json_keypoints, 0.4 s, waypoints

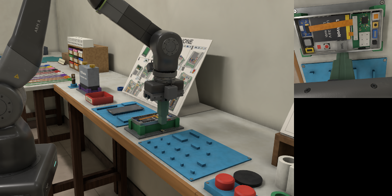R 503 17 41, -2 5 -100, 92 39 0, 0. Camera 340 -779 333, 14 95 -27, 99 -14 0
{"arm": {"points": [505.7, 11.6, 160.6, 493.8, 13.5, 40.8, 512.2, 21.2, 40.7]}}

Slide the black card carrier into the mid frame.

{"arm": {"points": [504.1, 16.2, 160.1, 492.3, 18.1, 40.3, 510.7, 25.9, 40.3]}}
